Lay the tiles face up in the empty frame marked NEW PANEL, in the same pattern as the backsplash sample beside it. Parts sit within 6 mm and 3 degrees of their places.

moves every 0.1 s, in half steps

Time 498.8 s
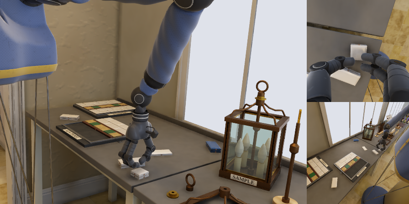C513 R495625543500600501428501430014t500481659i515517660m485518660e521470461

R506512485e503490503
R502506494e503494503
Re502496501
hold
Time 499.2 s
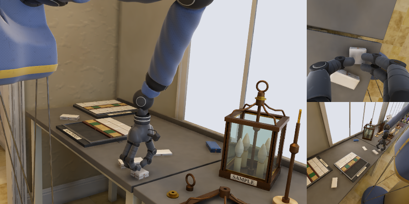C513 R496627542500600501429500430014t500481659i515517660m485518660e522468462

hold
hold
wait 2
R501500498t500492500i500508500m500508500e503494503
Rt500483500i500517500m500517500
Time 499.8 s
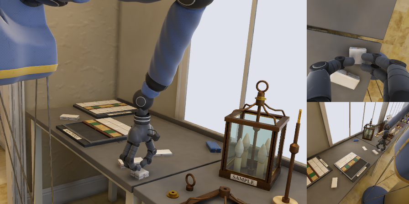C513 R496627542500600501429500430017t500479659i515519660m485519660e523468463

R499500497t500482504i500519504m500518504
hold
hold
hold
